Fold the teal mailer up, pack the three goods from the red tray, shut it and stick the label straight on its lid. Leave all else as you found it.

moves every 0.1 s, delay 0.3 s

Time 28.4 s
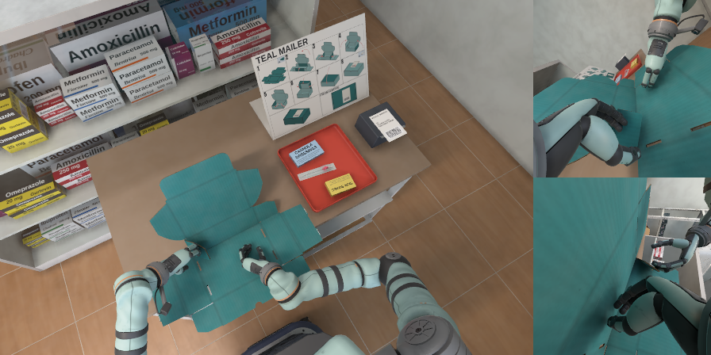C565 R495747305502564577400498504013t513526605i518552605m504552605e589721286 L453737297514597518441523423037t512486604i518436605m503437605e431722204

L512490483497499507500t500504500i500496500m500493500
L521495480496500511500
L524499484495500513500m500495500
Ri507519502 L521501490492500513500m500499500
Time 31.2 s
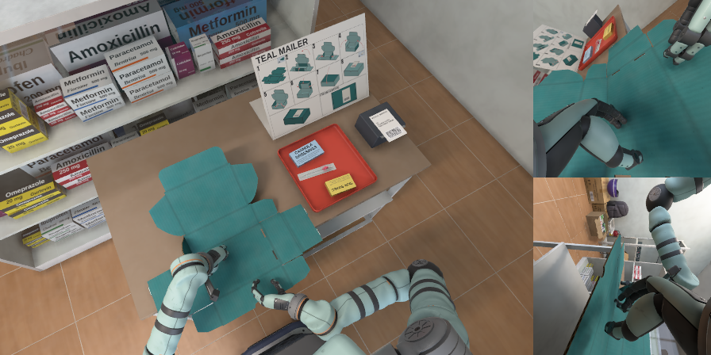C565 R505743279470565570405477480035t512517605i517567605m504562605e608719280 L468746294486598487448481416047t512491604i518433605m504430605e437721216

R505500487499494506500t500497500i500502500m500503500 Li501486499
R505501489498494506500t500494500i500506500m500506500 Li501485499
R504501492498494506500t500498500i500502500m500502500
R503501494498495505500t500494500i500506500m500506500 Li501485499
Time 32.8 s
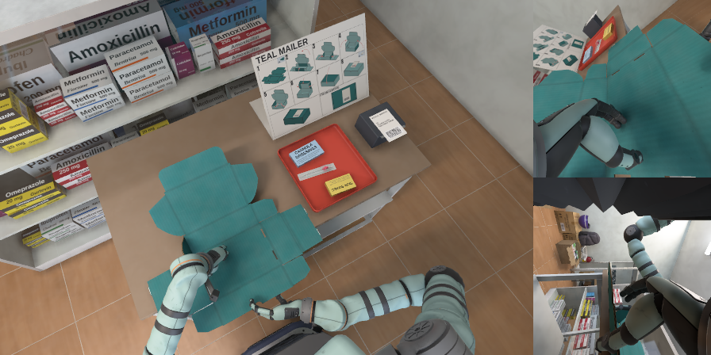C565 R503747271438558553422451462071t514497605i518581606m503581605e616716278 L468746294486598487448481417047t512491604i518432605m503430605e437721216

R491492516491512490500t495500500
R492496516491512490500t494501500i500503499m500504500 Li502481498
R492497517492512491500t494503501
R493498516492513491500t494505501
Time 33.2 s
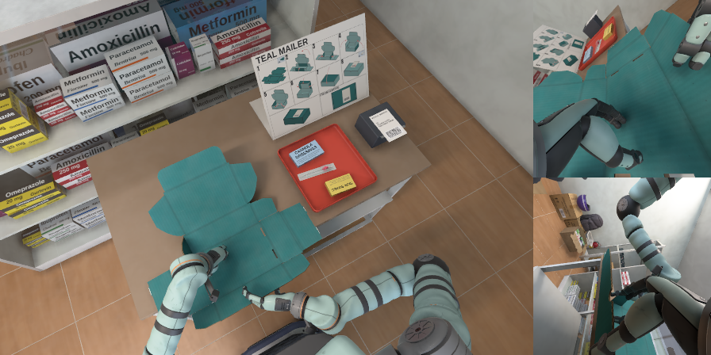C565 R500740276456572554411458484080t516487603i518586605m503586605e609716284 L468746294486598487448482416048t512491604i517431606m503430605e437721216

R494500515491513490500t495507502 Li503484498
R495501515491512490500
R496503515491512491500t496507502
R497504513491512491500t497507502 Li504485498
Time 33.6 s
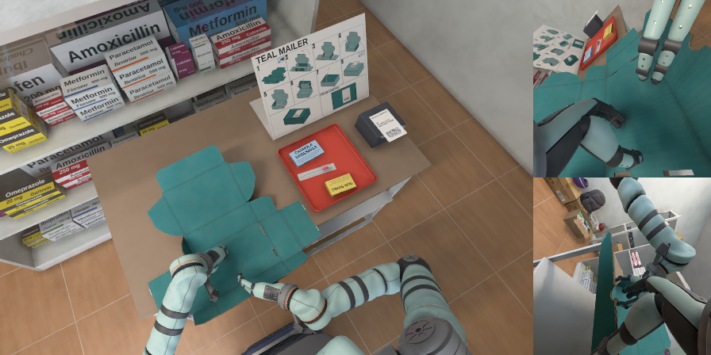C565 R498739283477583550405470506080t513485602i518589604m503590606e599720284 L468746294486598487448482416049t512491604i517429605m503430605e437721216

R498504511492512491500e475509492 Li504486499
R499503509492513491500t499505501e474509490
R499503508491513491500t500504501
R499503507491513491500 Li503487500
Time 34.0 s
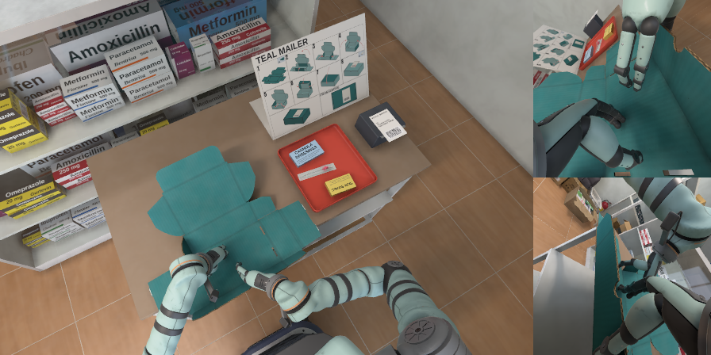C565 R497740288498592540405486527080t510489603i518589604m503590606e588725281 L467746294486598487448482416049t512491604i517428605m503430605e437721216

R499502505491513490500t501503501
R499502504491512490500t502503501e471505485
R499502503491513491500e473501490
R499501502491513491500 Li503487499
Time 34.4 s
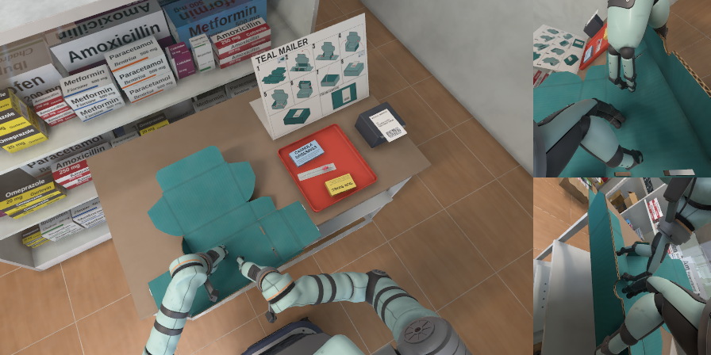C565 R497742290514595528410501544080t510491603i518589604m503590606e577729275 L467746294486598487449482416049t512491604i518429605m503430605e437721216

R499502502492512491500t502503500
R500507501495507494500 Li503487499
R500511500 Li503488499
R501509501500501499500
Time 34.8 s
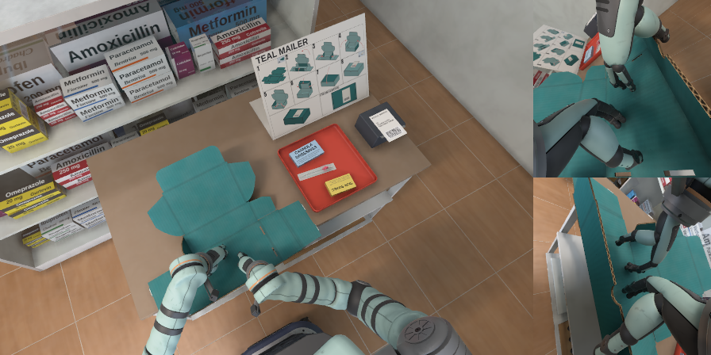C565 R497743291531594511421519559080t512491603i518589604m503590606e565731268 L467746294486598488449482416049t512491604i518429606m503430605e437721216

hold
Rt502501500 Li504490500
hold
Li504491500
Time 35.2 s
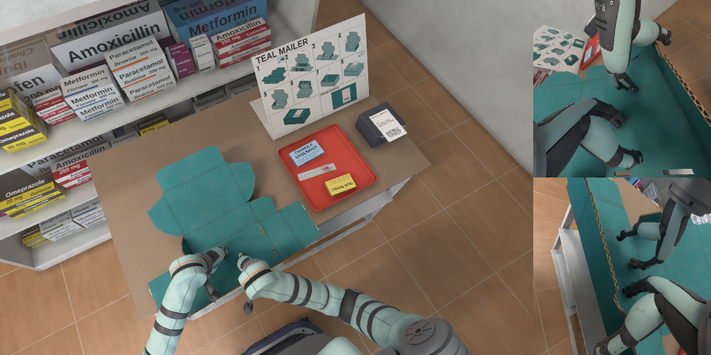C565 R497745290537593502428528564080t512493603i518589604m503590606e561731265 L467746294486598488449482416049t512491604i517428605m503430605e437721216

Rt502500500
Li504491500
Li504492500
Rt502500500
hold
Rt503500500 Li504493500
hold
hold
Li505494500
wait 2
Li504494501
Rt501501500 Li504495501
hold
Li504495501
hold
Li504495501
hold
Li504496501
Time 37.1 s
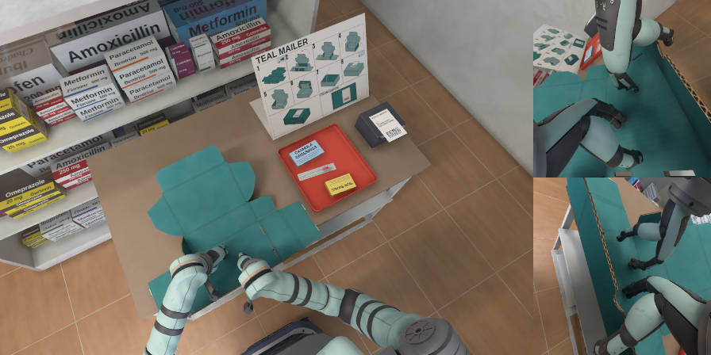C565 R497744290537593502428528564080t514494603i518589604m503590606e561731265 L467746294486598488449482416049t512491604i518429606m503430605e437721216

hold
hold
hold
Li504496500
Rt500500501
hold
Ri501500500 Li503496500
hold
Li503497500
Rt502502500
Rt502502500
hold
hold
hold
Li503498501
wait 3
Ri500500499
hold
Ri500499500
Ri500498501 Li503499502
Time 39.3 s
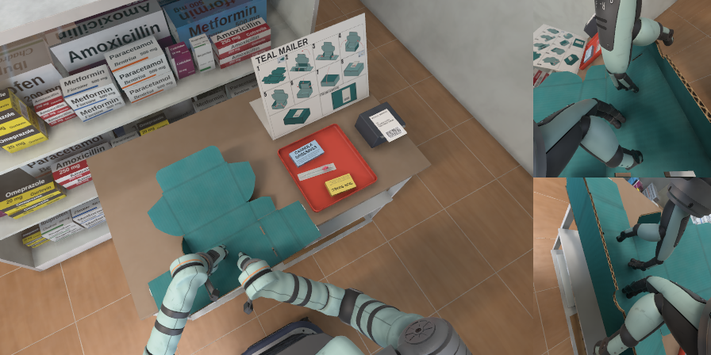C565 R497744290537593502428528564080t513494603i518589604m503590606e561731265 L468746294486598488449482416049t512491604i518430605m503430605e437721216

R501504503i500495502e502499505
R500500505i500494502
R499502505
R499507503i500502500
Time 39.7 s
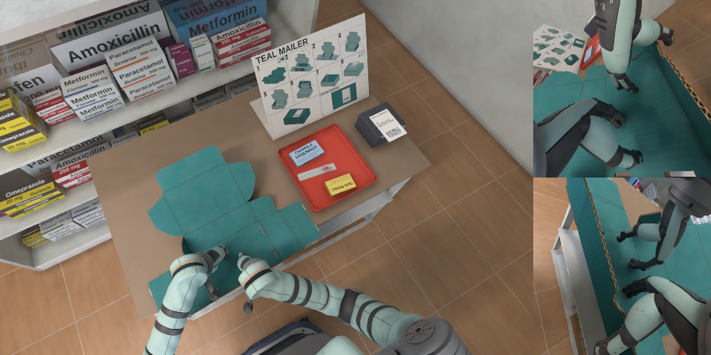C565 R497744290537593502428528564080t513494603i518589604m503590606e561731265 L468746294486598488449482416048t512491604i518430605m503430605e437721216

R501508502i500504499 L497500495499500500500i503497500
Ri500506498 L494486494501498497500
Ri501508497 L489481490506499494500i501500499
Ri501510497 L484487483511501491500t500503500i498499499m500498500e492508465
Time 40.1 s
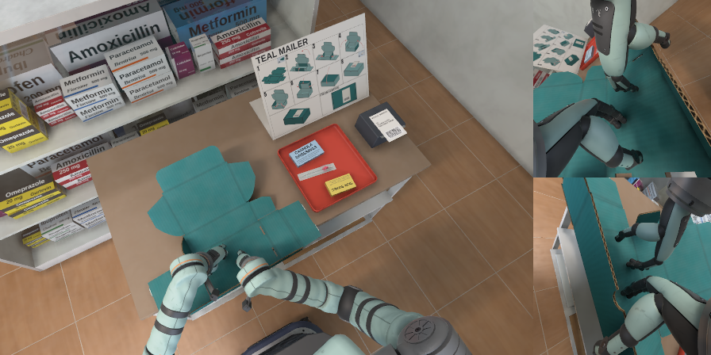C565 R496744292538593502428528564080t514494603i517583606m503590606e561731266 L467746294486598488449482416049t512491604i518430606m503430605e437721216

R502507501i501511496 L480495476513502489500m500497500e496513452
Ri502512496 L478498473514503489500i498498500e498511448
Rt500501500i502512496 L475499469514504490500i499499500e499507445
Ri502511496 L472500464513504491500t500499500i499501500m500501500e500502443
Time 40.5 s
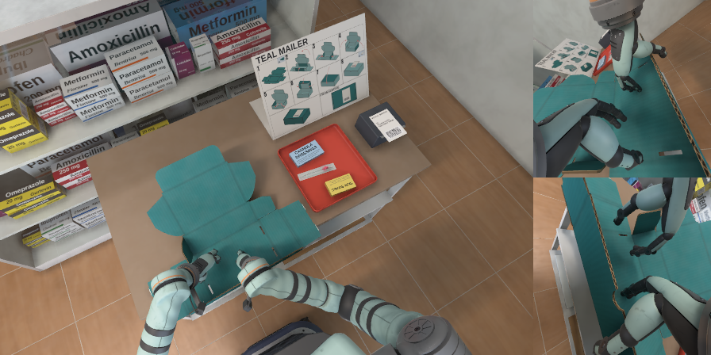C565 R496745292537593502428527564080t514494603i517584606m503589606e561731267 L462740288498600500448499414051t512492604i520428606m503429605e434723207

Ri502510496 L470500460510504493500t501495500i499503500e498497446
Rt499500500i503510496 L469500457506505495500t500499500i499500500m500501500e496491450
L475501455503505497500i500501500m500501500e498489453
Ri503504498 L484501453502504498500t500502500i500499500m501500500e504489453
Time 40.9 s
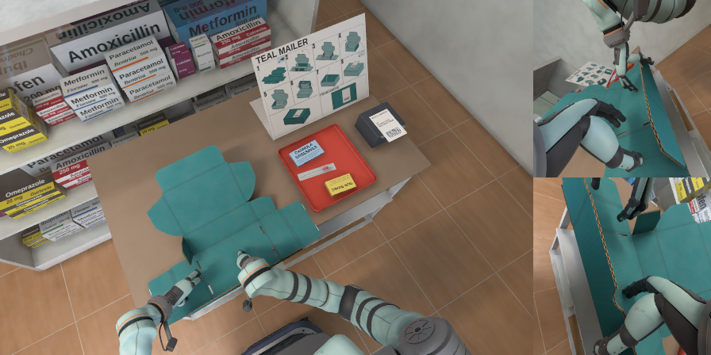C565 R496745292537593502428527564080t514494603i517589604m503590605e562731267 L451740274513597520445524420053t512493604i518428605m503428605e433726183

L501503461500503500500t500503500i500499500m500499500
Rt501500500i502500500 L519505474498501502500
Ri502498501 L523507495497500501500
Ri501497501 L516507516498500501500
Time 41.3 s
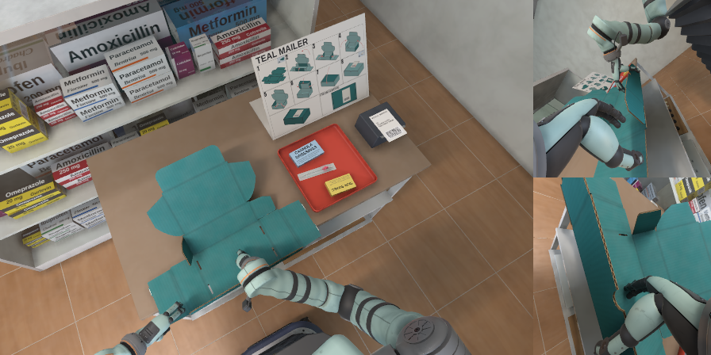C565 R496745292537593503428527564080t512494603i518595602m503589605e562731267 L442740254518595524441530425051t512492604i517428605m504428605e433722161

Rt501500500i502495502 L506506530498499501500e498510530
Ri503494502m502500500 L499505538496497501500m501491501e494509538
Ri504494503m503501500 L503504540495496502500m502490502e494508540
Rt500498500i504494502 L512500539496494503500i500499500e500509539
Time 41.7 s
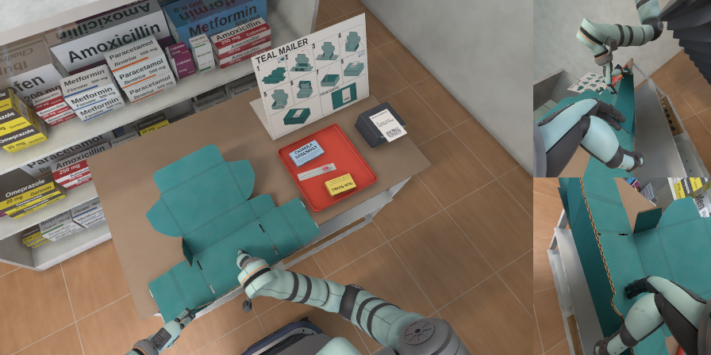C565 R496744292536593504428526565080t513494603i516595601m501590605e562731267 L449742254516596523441528424050t512494604i517428606m502435604e436723158

Ri503494502 L523498532496491504500e508510534
Rt500499500i503492502 L533497524495489504500e516511529
Rt500502501i503490503 L538497514496489503500i500497500m501502500e522512520
Rt500503501i503488504 L538497505497489502500m500502499e527513511
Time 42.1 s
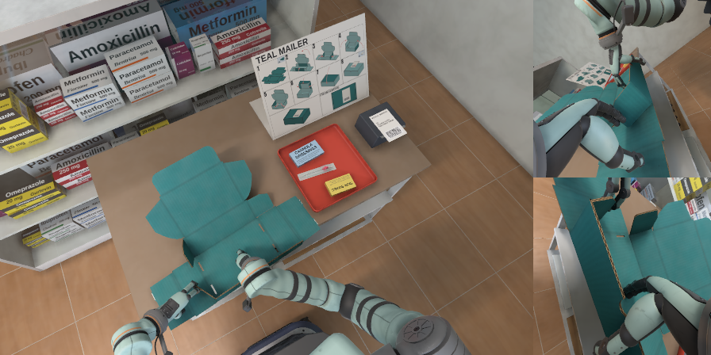C565 R496745292536593503428526564080t514493603i517592603m504589605e562731267 L452743271513598518447522418055t512494604i518429606m503423606e435727174

Ri503486504 L533498497498491501500i501498499m500503499
Ri503484505 L526498492499494501500m499502500
Rt500502500i503482505m500502500 L515498493499496501500
Rt499501500m500501500
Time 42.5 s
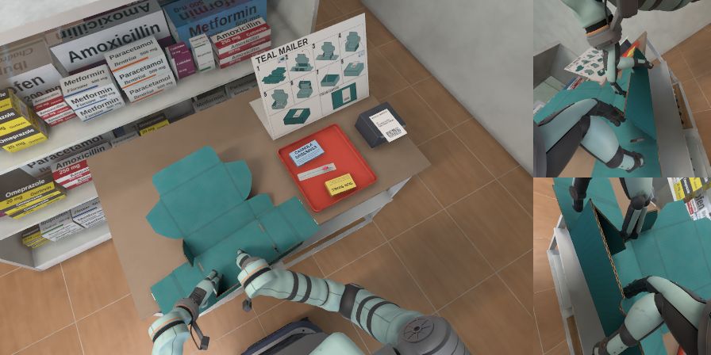C565 R496745292536593503428526564080t514492603i517592602m504589605e562731267 L466743275506599514460515410056t512494604i517427606m504425606e444732183

Rm499500500 L495493502
L486484506
L486475501501500499500
L491470491503500498500i500501501
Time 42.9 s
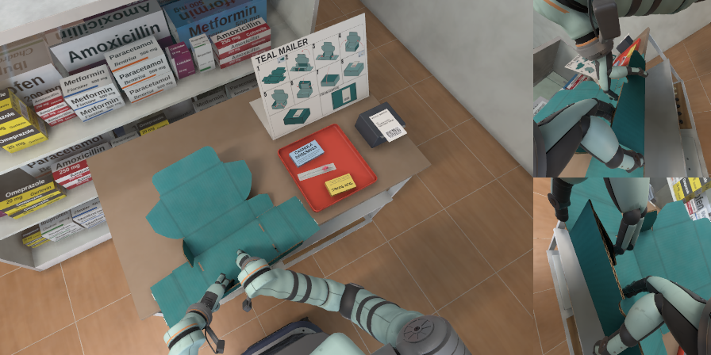C565 R496745292536593504428525564080t514494603i518589604m504591605e562731267 L473742273504599513466514407055t512494604i518426605m503427606e451734182

L496477489
hold
L501498500
hold
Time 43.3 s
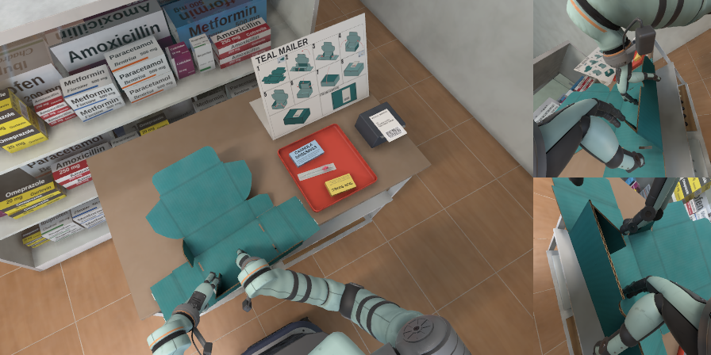C565 R496745292536593504428525564080t513493603i518588605m503590605e562731267 L467731272506599516466517407055t512494604i518426605m503427606e444732185

hold
hold
hold
L501498500
